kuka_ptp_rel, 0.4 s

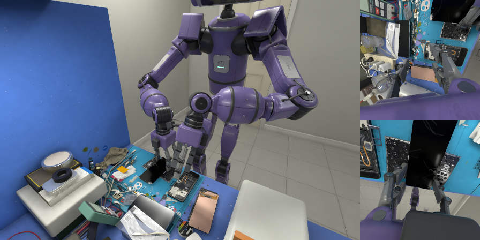R joints 50 36 -51 92 -131 88 -123, 494 -87 21, 1 0 -100, -5 -100 0, 75. L joints 59 41 -50 98 -137 79 -12, 605 66 136, 37 -9 -93, -89 -33 -32, 60. Torso joints 514. Camera 980 297 563, -76 -46 -46, -52 85 0

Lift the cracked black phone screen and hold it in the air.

R: PTP_REL {A1 0.93, A2 2.17, A3 0.28, A4 3.52, A5 2.27, A6 2.06, A7 -1.36}
R: GRIP(65.8)
L: PTP_REL {A1 3.84, A2 -4.78, A3 -1.24, A4 -6.57, A5 3.91, A6 3.78, A7 -1.20}
